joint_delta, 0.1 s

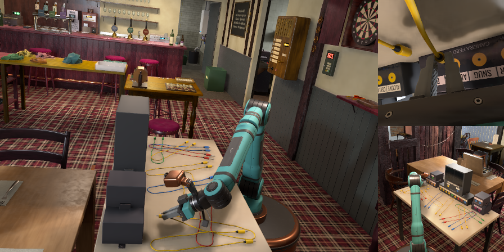R joints -49 22 94 -62 63 105, 739 509 37, 73 -36 -58, 44 90 0, 12. Camera 1056 1527 767, -32 -89 -32, -95 30 12

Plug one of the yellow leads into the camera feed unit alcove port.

R528477522474394441488
